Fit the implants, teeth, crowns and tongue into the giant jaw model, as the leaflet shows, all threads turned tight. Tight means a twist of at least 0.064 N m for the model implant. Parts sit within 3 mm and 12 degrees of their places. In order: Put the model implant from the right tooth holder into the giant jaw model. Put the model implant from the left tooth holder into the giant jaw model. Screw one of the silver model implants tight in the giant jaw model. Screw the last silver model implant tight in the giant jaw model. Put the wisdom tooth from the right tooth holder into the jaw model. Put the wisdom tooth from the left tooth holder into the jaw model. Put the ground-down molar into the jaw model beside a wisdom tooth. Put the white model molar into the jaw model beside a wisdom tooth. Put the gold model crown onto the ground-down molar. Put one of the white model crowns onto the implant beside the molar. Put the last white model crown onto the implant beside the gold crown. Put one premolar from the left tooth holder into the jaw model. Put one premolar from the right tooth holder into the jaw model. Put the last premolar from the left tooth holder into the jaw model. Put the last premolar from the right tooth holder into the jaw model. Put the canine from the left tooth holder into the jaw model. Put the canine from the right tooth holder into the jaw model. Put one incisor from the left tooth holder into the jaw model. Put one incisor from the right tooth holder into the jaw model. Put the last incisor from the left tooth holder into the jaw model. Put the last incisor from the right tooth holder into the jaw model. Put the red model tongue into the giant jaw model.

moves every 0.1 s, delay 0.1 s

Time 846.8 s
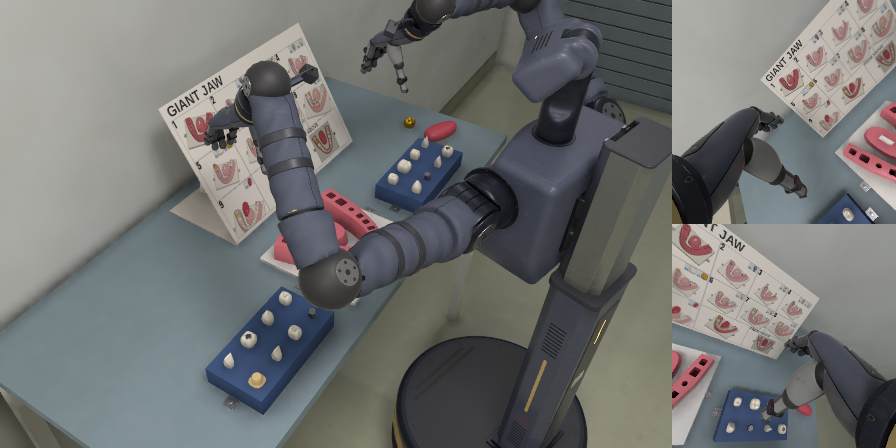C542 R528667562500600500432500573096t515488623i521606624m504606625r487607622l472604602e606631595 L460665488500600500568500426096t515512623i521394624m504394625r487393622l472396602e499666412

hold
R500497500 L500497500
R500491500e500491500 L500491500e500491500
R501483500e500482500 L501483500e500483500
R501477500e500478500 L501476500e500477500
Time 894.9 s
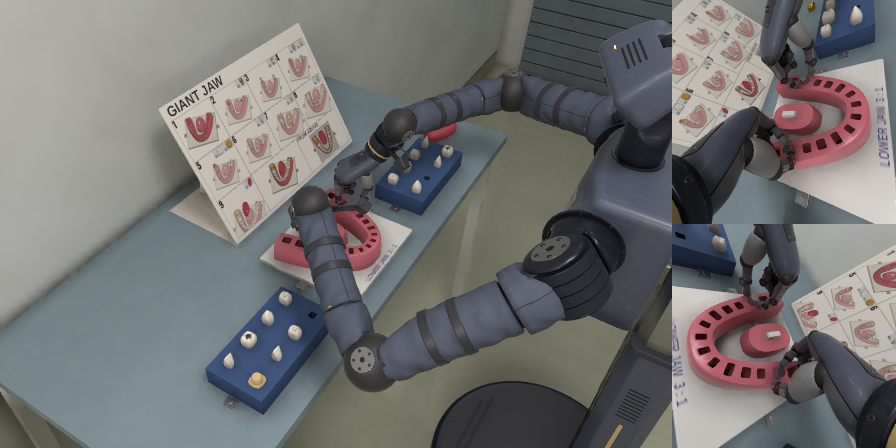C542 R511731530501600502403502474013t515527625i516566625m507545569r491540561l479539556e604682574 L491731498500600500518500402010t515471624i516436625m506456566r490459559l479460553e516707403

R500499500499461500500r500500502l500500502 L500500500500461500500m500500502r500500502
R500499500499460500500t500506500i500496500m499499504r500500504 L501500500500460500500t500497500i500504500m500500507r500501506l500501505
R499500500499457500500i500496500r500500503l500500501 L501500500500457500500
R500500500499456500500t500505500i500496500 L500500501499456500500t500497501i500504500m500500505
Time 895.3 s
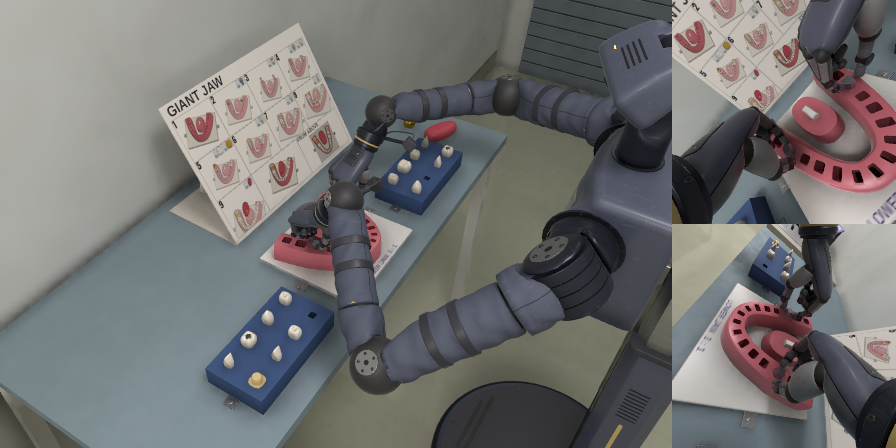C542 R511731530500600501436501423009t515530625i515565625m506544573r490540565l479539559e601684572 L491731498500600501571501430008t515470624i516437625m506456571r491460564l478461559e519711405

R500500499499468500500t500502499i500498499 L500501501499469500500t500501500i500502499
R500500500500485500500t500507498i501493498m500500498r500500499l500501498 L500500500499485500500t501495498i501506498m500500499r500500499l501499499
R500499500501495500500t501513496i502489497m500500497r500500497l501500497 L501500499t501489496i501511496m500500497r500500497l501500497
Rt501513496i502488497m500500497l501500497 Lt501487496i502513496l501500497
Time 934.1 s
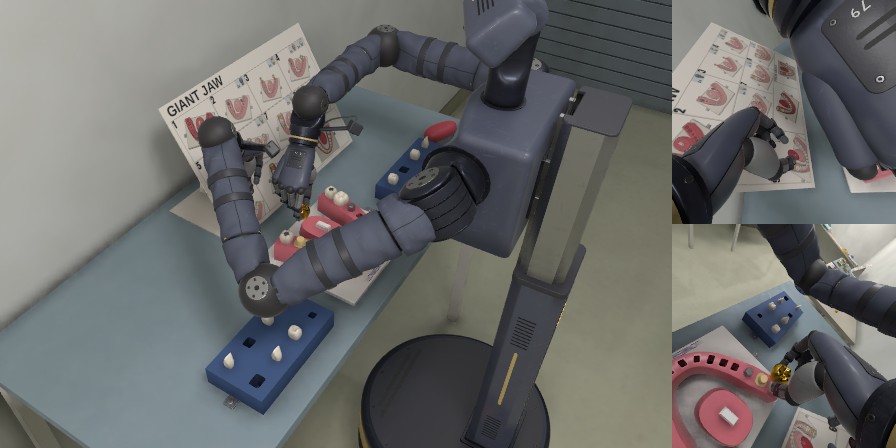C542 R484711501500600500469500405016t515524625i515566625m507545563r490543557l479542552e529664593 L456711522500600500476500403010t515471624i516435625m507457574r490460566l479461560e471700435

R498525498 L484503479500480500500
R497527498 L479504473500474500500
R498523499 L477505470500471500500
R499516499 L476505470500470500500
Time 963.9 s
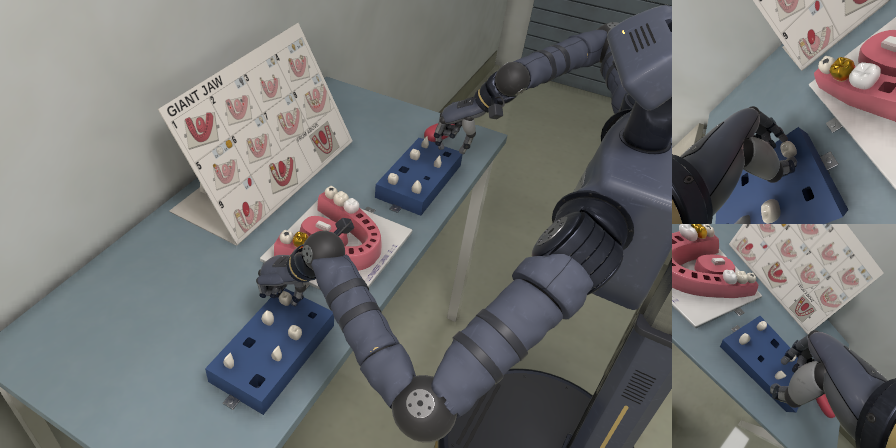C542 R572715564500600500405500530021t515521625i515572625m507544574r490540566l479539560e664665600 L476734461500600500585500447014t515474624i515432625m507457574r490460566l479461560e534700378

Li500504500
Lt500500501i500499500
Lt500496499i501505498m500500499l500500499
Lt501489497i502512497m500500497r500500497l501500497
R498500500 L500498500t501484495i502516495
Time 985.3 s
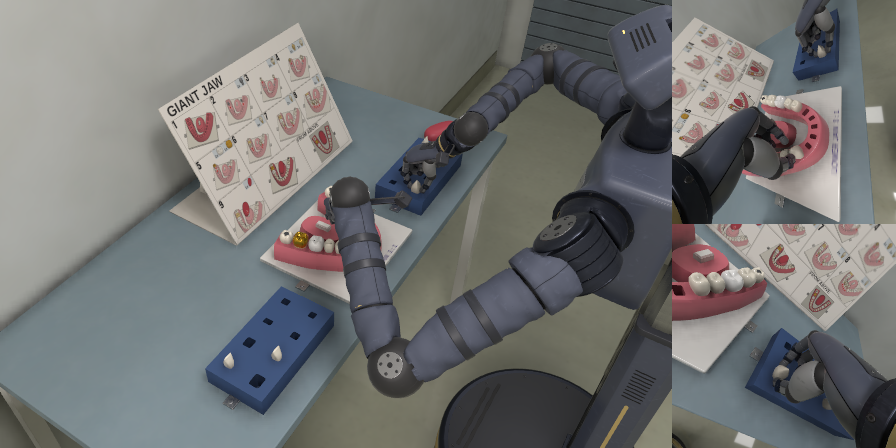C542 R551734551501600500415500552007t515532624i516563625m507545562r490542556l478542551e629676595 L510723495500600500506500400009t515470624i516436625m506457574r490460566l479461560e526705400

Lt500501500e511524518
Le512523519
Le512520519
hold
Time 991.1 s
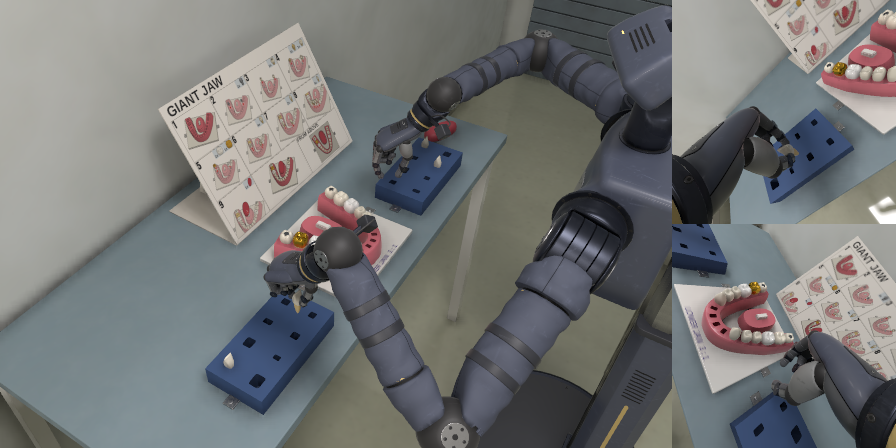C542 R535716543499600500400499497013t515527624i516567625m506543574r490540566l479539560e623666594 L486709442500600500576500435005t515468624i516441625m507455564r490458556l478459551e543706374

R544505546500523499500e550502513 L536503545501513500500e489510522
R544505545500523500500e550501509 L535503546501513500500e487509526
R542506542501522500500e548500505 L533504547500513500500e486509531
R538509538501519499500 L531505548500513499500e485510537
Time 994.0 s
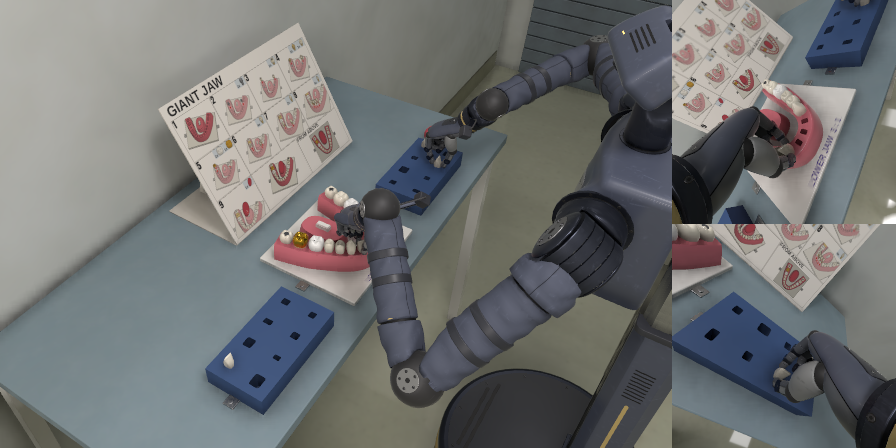C542 R567734576500600500415500553006t515531624i515561626m506543574r490540566l479539560e659673600 L515731496500600500537500407007t516469624i515438626m507455563r490457556l478458551e537721405

Rt501511497i502490496m500500497r500500497l501500498 Lt500504500i500496500
Rt501514496i502487496l501500497 Lt499505500i499495500m500501505r500502504l501502503
Ri502488496m500500497r500500497 Lm500501504l500501503
Rt501514496m500500497r500500497l501501497 Lm500501507r500502507l500501504
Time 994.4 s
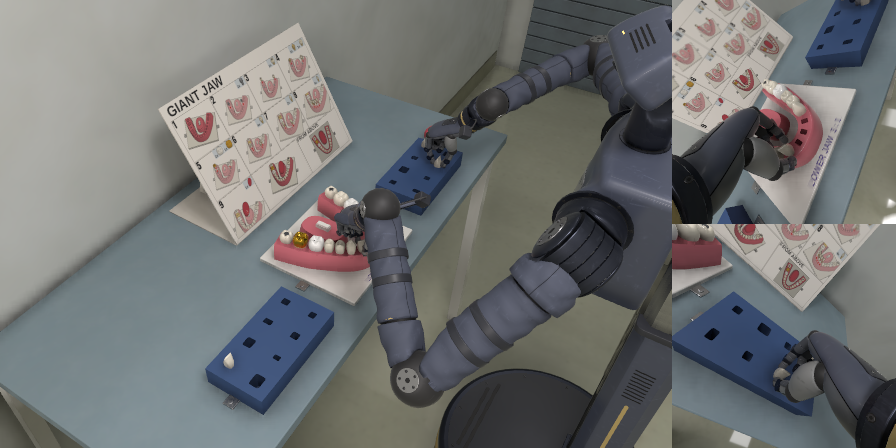C542 R567734576500600500415500553004t515532624i516560625m507544572r490540563l479539557e659673600 L515731496500600500537500407014t515474624i515433626m507456565r490458558l478459553e537721405

R500498500i502488496m500500497r500500497 L500498500r500500504
R500489500m500500497r500500497l500500498 L500488500m499499504r500500504
R500476500m500500497r500501497l500500498 L499477499m499500502l500500502
R500462500 L494467493500498500500m500500502r500500502
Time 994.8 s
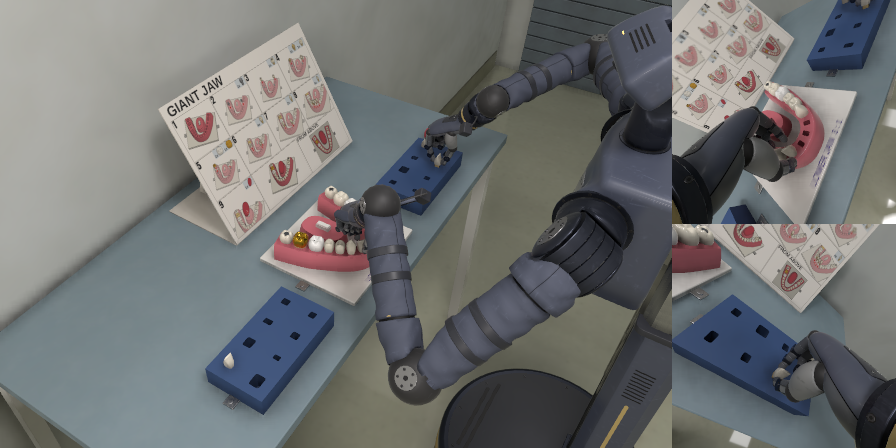C542 R567731576500600500415500553004t515532624i516560625m507544568r490540560l479539554e659672600 L515727496500600500537500407015t515475624i515432626m506456571r490459564l478460556e536721406

R499453498m500500497r500501498l500501498e500480501 L487463485500496500500m500500502r500500502e490491502
R494456486500497500500 L476475472500493500500m500500502l501500501e493487486
R487465471500493500500 L467491461500491499500r500501501e499487469
R481480458500489499500m500501498r500501498l500501499 L462501456500490499500
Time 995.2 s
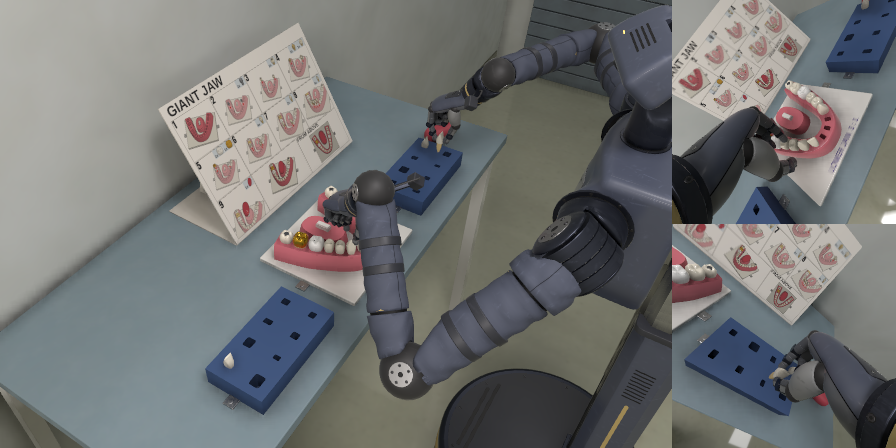C542 R565712572499600500413499550004t515533624i516560625m507544565r490541557l479540552e658665600 L507715487500600500545500411015t515475624i515432626m506457573r490459566l478460558e531715405

R477493450500488499500 L461505455500489500500l500501501
R476501448500487500500e452498494 L461505456499489500500
R476503448500487500500e450499490 L463505457499489500500
R476503448499487500500e451501487 L463505457500489501500l501500501
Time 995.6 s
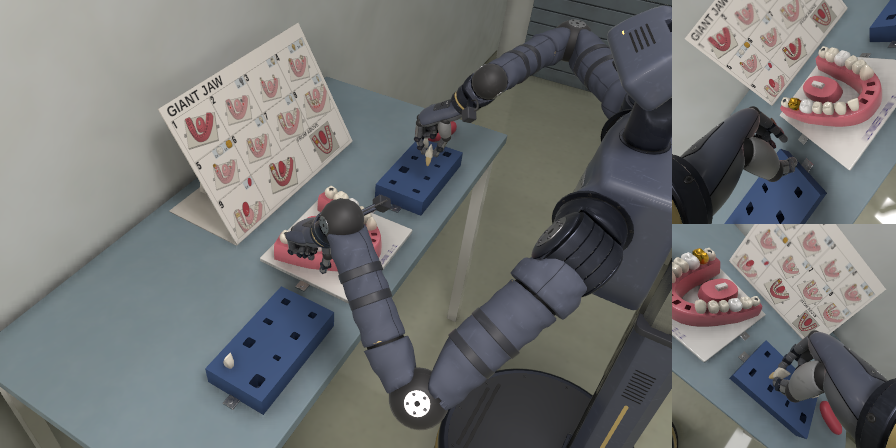C542 R555709550500600501405500532005t515533624i516560625m507545563r490542556l478541551e640663599 L490717468501600500559500419015t515475624i515432626m506457574r490460566l478461559e535711389

R475503448499487500500e452502484 L462506456500489501500
R473503449500487501500e453501480 L462506456500489500500e506494484
R471505451500487501500e454502477 L463505456500489500500e503496488
R466506456500487500500e456504473 L463505457499489500500
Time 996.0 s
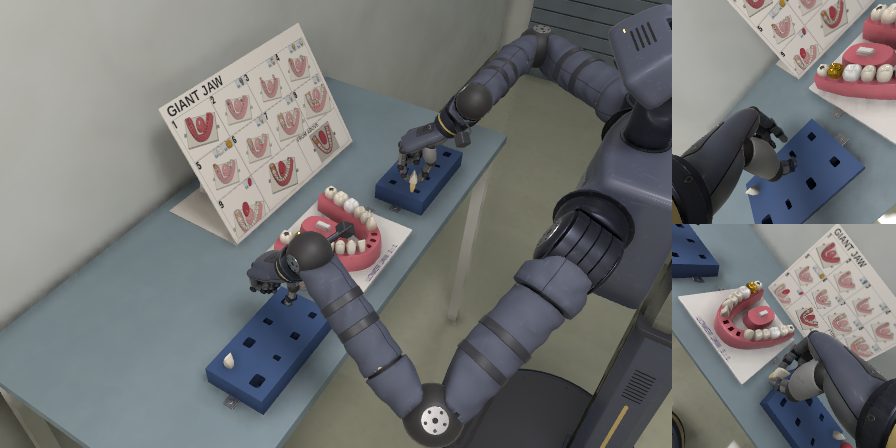C542 R543711527500600500401500513005t515533624i516560625m507545563r490542556l478541551e618663591 L473720448501600501572500430015t515475624i515432626m506457574r490460566l479461560e539707380

R462507461500488500500e460504473 L463504458499489501500
R463513468499489501500 L465505460500490501500
R467518476499491501500 L469505464500491501500
R479520487 L478505474499494501500
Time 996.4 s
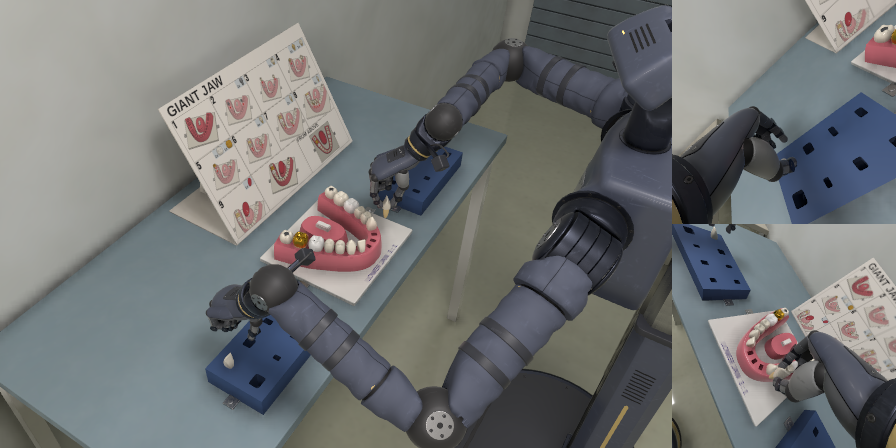C542 R527716511501600500400501495005t515533624i516560625m507545563r490542556l478541551e600665580 L457722430500600501582500442015t515475624i515432626m506457574r490460566l479461560e539705377

R492518496500498501500 L487505484499496500500
R499510501 L494503493
L499500499
hold
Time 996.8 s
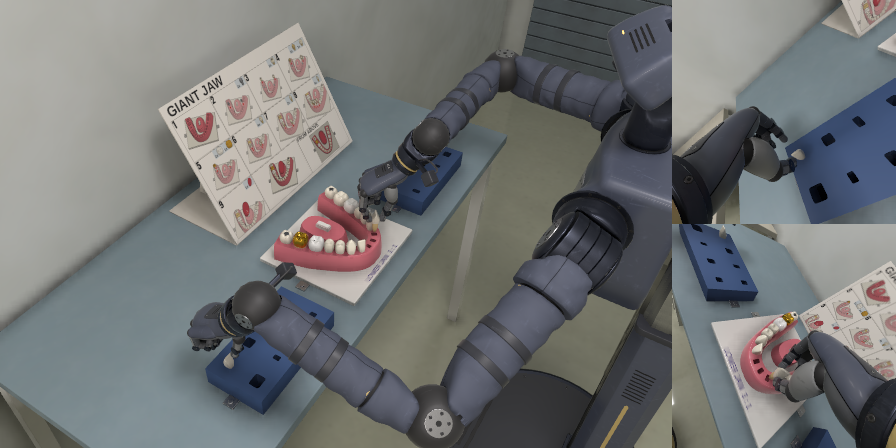C542 R523722508500600500400500492005t515533624i516560625m507545563r490542556l478541551e596670576 L452724423500600500585500447015t515475624i515432626m506457574r490460566l479461560e538703377

hold
hold
hold
Rt502513496r499501500l500501500
hold
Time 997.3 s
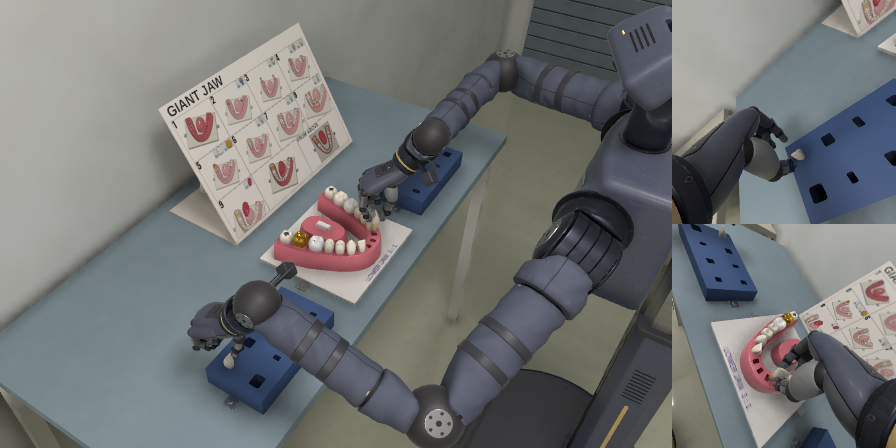C542 R523722509500600500400500492005t515533624i516560625m507545563r490542556l478541551e597670576 L452724424500600500585500447015t515475624i515432626m506457574r490460566l479461560e538703377

hold
R500504500 L501507500
R500508501 L501515500
R500509501 L501517499
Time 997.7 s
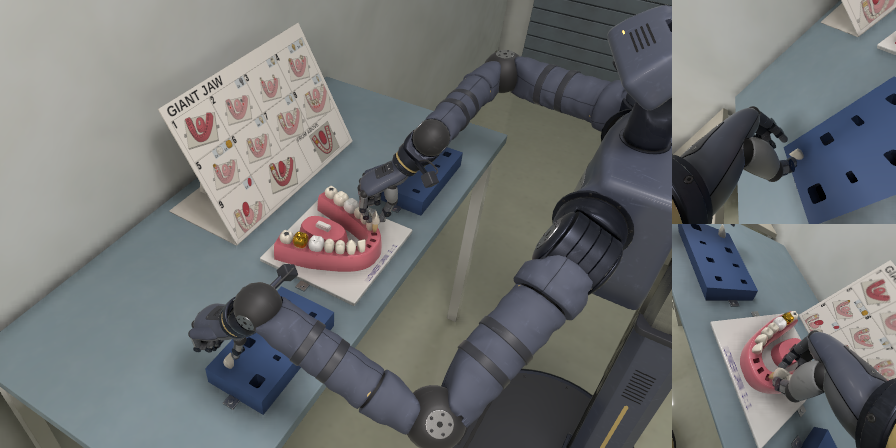C542 R523723509500600500400500492005t516532624i516560625m507545563r489543556l478542551e597670576 L452726424500600500585500447015t515475624i515432626m506457574r490460566l479461560e538704377

R500509500 L500516499t500496500i501507500
R500511500 L500515500t500495500
R500512500 L500512500t500495500i501508499
R500512500e499505498 L500507500t500495500i501507500
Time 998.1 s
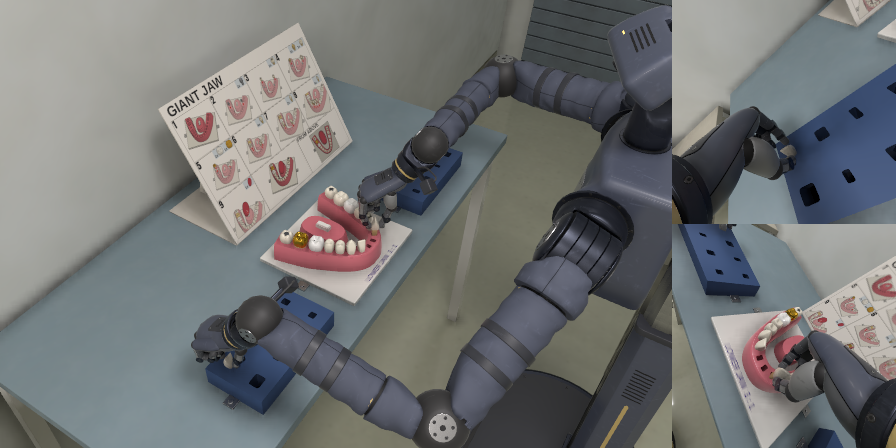C542 R523728509500600500400500492005t516532624i516560625m507545563r489543556l478542551e597673576 L452733423500600500585500447008t515471624i516438626m506457574r490460566l479461560e540707377

R500511499t501510497i501491497e499504498 L500502500t500496500i500506500
R500507499t500503499i500497499e500501500 Lt500497499i500504499
Rt500499500i500501500 Lt500491497i501508496m500500498r500499498l500500498
R500500500t500498500i500502500 Lt501486495i502513494m500500497r500500497
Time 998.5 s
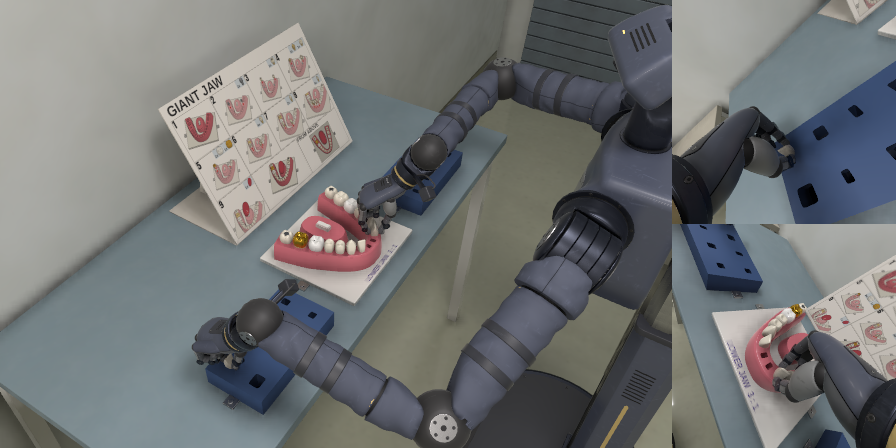C542 R523731509500600500400500492006t515532624i516561625m507545563r489543556l478542551e597675575 L452734423500600500585500447005t515469625i516441626m506457574r490460566l479461560e541707377

Rt500497500i500503500 Li502514495m500500497r500500497l501500497
Rt500496500i500504500 Lt502486496i503514495m500500497r500500497
Rt500496500i500505500m500498503r500498503l501498503 Lm500500497r500500497l501499498
Rm500499507r500498506l500499503 Lm500500497r500500497l500500498
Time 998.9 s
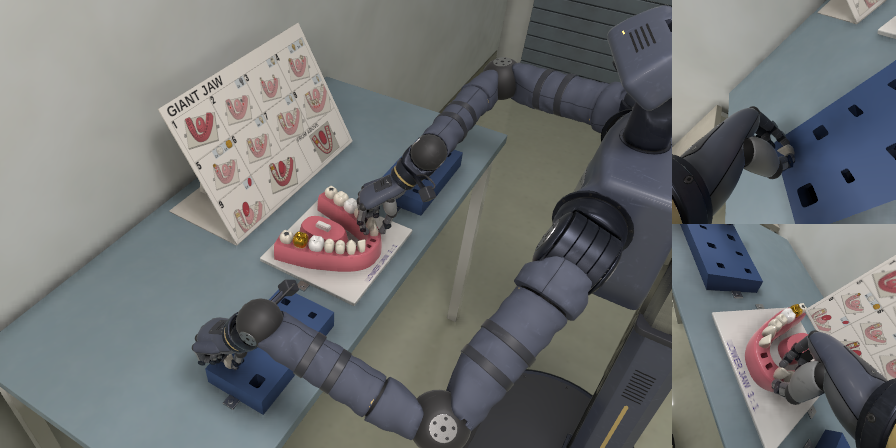C542 R523731509500600500400500492012t515528624i516565625m507545563r489543556l478542551e597675575 L452734423500600500585500447004t515468624i516441625m506456570r490460562l479460556e541707377

R500498500i499502500m500498507r500500505l500499504 L500498500m500500497r500500497l500500498
R500488500t500499500i499501500m499500506r500500503 L500487500
R501477502m499501505r500500502l501498504 L501474500m500500497r500499497l500499498
R504467509500501500500m500500502r500500502 L501458500
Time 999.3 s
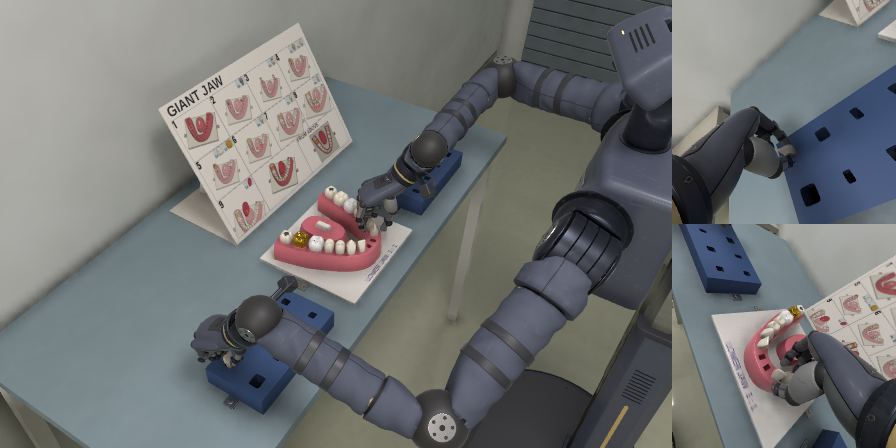C542 R523728509500600500400500492014t515526624i515568625m506543571r490541562l478540556e596674575 L452730423500600500585500447004t515468624i517441625m506456566r490460559l479460554e540706377

R508463519500504500500m500501502r500500502l501499503 L503449503
R515474534500507500500r500500502 L514454516m500499498r500499499l500499498
R521491547500510499500e533493527 L526468530500501500500
R523501554499511499500r500499501e539496528 L535483540500502500500
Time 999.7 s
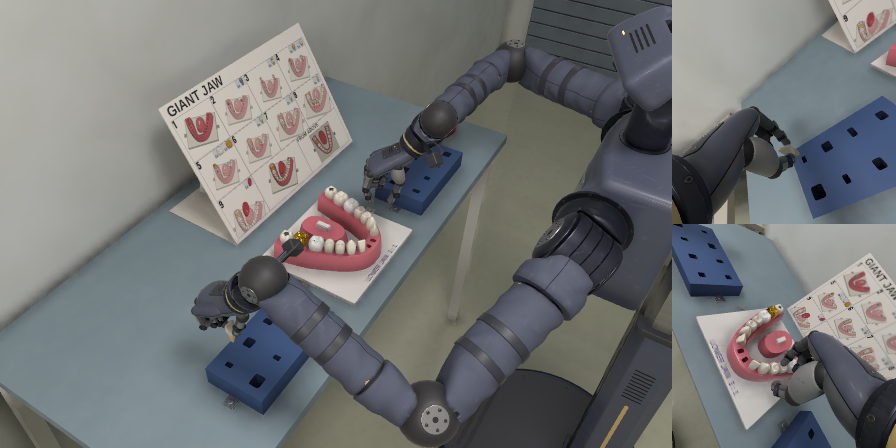C542 R528716520500600500400500500015t515526624i515568625m506544574r490541565l479539559e602667581 L456711428500600500584500447004t515468624i517441625m506456564r490459557l478459551e536700376

R522504554500511500500 L540494545500503500500t503486496r499499499
R522505553500511500500 L541500546500503500500
R522505553500511500500 L540501545500502500500
R523506553500511500500e543500516 L541502546500503499500
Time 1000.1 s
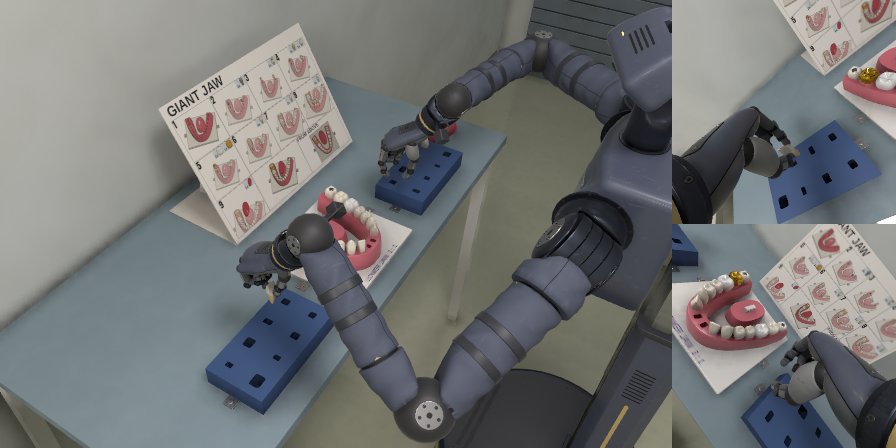C542 R538717544500600500401500517015t515526624i515568625m506544574r490540566l479539559e621667593 L474708447499600500582501443005t515468624i517441625m506455563r490458556l478458551e535703379

R523505553500511499500e542499513 L541501547501503499500
R522505554500511499500e541500510 L540501546501503499500
R522506553501511500500e541500508 L540502546
R522505553501511500500e538501505 L540502546500502500500
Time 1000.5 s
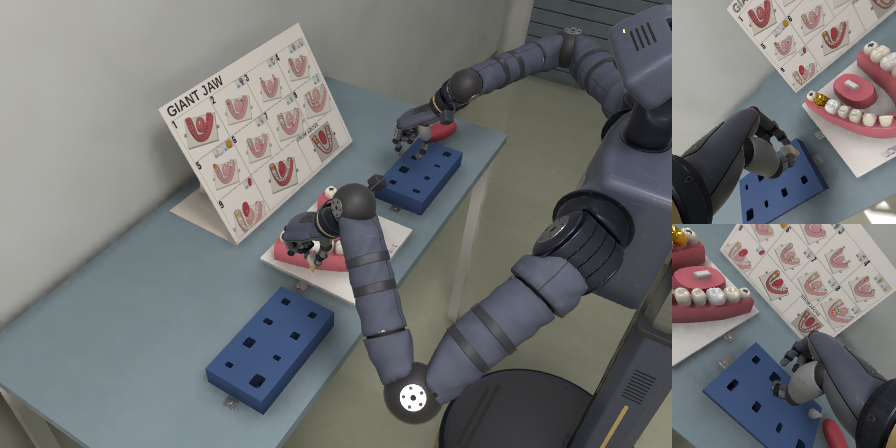C542 R548720568500600499406500534015t515526624i515568625m506544574r490540566l479539559e640667599 L492709468500600500580500440005t515468624i517441625m506455563r490458556l478458551e532707389

R522505552500511500500e535500503 L541501546500503500500e489506538
R521505549500510500500 L541501546500503500500e486496534
R518505543500509500500 L539505544500503499500e487493533
R514506532500506500500 L534515538e495503530
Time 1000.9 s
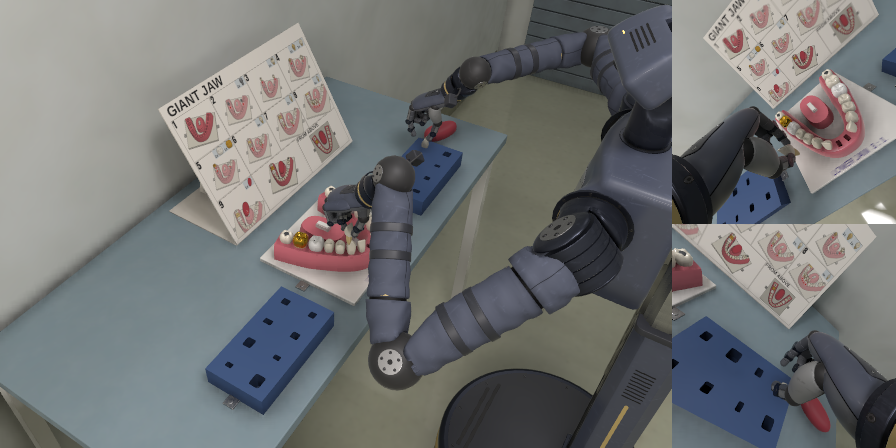C542 R557722590500600500412500548015t515526624i515568625m506544574r490540566l479539559e656667600 L510710488499600500578501437005t515468624i517441625m506455563r489458556l478458551e527709406

R508506520501504500500 L527523530500502500500
R504503509 L515525517
L504521505
L500512499
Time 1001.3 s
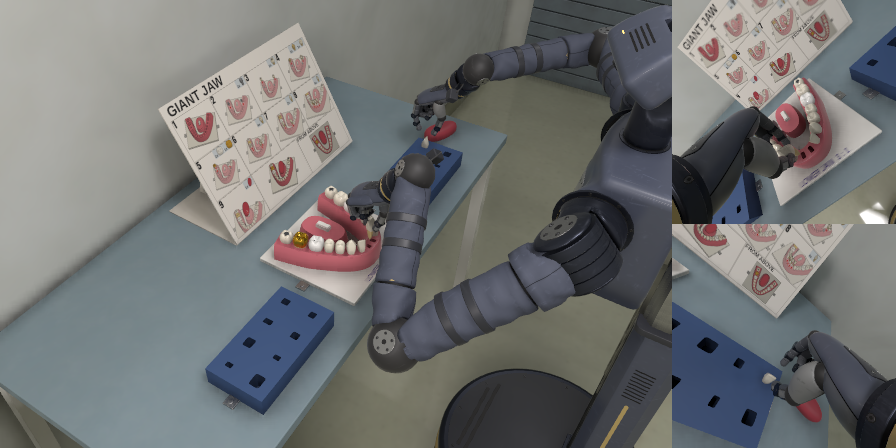C542 R561724598500600500415500553015t515526624i515568625m506544574r490540566l479539559e661668600 L520719500500600499576500435005t516468624i517441625m506455563r490458556l478458551e527712416

hold
hold
L500500500
Lt504486496i501514495r500499500
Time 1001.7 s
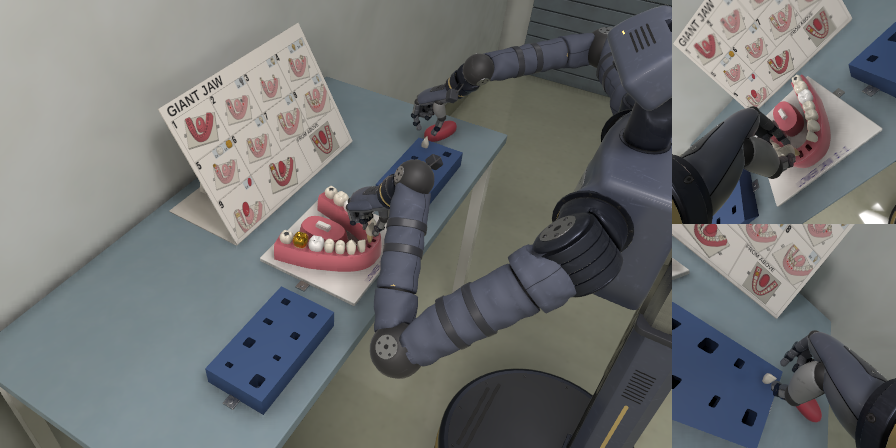C542 R561724598500600500415499553015t515526624i515568625m506544574r490540566l479539559e661668600 L520721499500600500576500435005t516468624i517441625m506455563r489458556l478458551e528714414

hold
hold
R500508500 L499501500500497500500
R501515499 L498502500500494500500
